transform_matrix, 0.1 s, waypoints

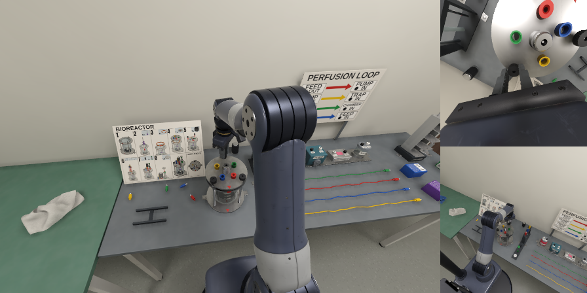R 542 66 221, 0 -1 -100, -82 58 0, 24. Base. Head -7 44. Camera 22 144 763, 72 -8 -69, -11 -99 0
matrix: -0.576 -0.817 -0.004 0.542 -0.817 0.576 -0.007 0.066 0.008 0.000 -1.000 0.221; gripper: 0.024
base: 0.000 0.000 0.000
head: -0.115 0.760

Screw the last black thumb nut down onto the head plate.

matrix: -0.999 -0.040 0.000 0.543 -0.040 0.999 0.005 0.068 0.000 0.005 -1.000 0.221; gripper: 0.001
base: 0.000 0.001 0.001
head: -0.104 0.761
